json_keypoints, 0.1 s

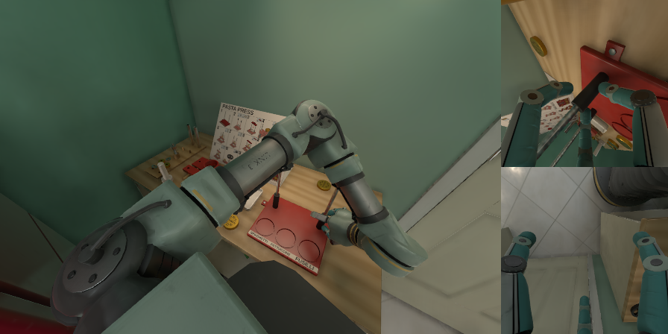R 399 -289 147, 0 0 -100, 37 93 0, 142, tips 0 -82 147, 71 41 147, -71 41 147. L 482 101 70, 44 57 -69, -42 -54 -73, 43, tips 0 32 147, 25 -12 146, -25 -12 147. Base. Head 44 39. Camera 88 57 552, 56 53 -64, 69 -72 0
{"right": {"points": [399.5, -289.1, 267.3, 369.0, -364.4, 147.4, 429.2, -213.9, 147.2], "thumb": [0.0, -81.8, 146.7], "index": [70.7, 40.8, 146.7], "middle": [-70.7, 40.8, 146.7]}, "left": {"points": [429.1, 32.5, 152.1, 469.1, 84.4, 46.8, 495.7, 118.3, 92.3], "thumb": [0.0, 31.5, 146.6], "index": [25.4, -12.2, 146.4], "middle": [-25.4, -12.3, 146.6]}, "base": [0.0, 0.0, 0.000], "head": [0.761, 0.687]}

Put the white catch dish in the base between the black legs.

{"right": {"points": [399.4, -289.1, 267.3, 368.8, -364.5, 147.5, 429.1, -214.0, 147.1]}, "left": {"points": [427.3, 29.9, 155.1, 467.3, 81.6, 49.6, 494.1, 115.9, 95.5], "thumb": [0.0, 29.9, 146.7], "index": [25.8, -14.6, 146.3], "middle": [-25.8, -14.7, 146.6]}}
